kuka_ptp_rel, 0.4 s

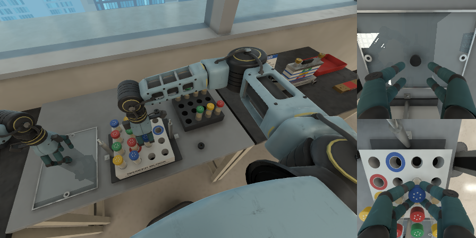R joints 86 26 -97 104 -96 82 86, 419 -43 119, 0 0 -100, -99 13 0, 8, tips 19 -11 130, 19 13 130, -19 12 130, -19 -10 130. L joints 95 46 -118 84 -84 66 28, 524 271 68, 0 0 -100, 99 -15 0, 43, tips 19 29 131, 19 -30 131, -19 -30 131, -19 30 131. Torso joints 739. Base. Camera 120 -32 610, 53 -27 -81, -45 -89 0

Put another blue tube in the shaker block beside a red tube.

R: PTP_REL {A1 2.11, A2 1.08, A3 1.91, A4 1.24, A5 2.44, A6 2.30, A7 -0.24}
R: GRIP(17.2)
R: SET_thumb({thumb_x 1.4, thumb_y -13.8, thumb_z 3.3})
R: SET_index({index_x -1.0, index_y 17.4, index_z 5.2})
R: SET_middle({middle_x -1.0, middle_y 19.2, middle_z 6.2})
R: SET_ring({ring_x -1.0, ring_y -17.1, ring_z 5.2})
L: PTP_REL {A1 0.02, A2 0.02, A3 -0.01, A4 0.05, A5 -0.02, A6 0.00, A7 0.03}
L: GRIP(43.5)
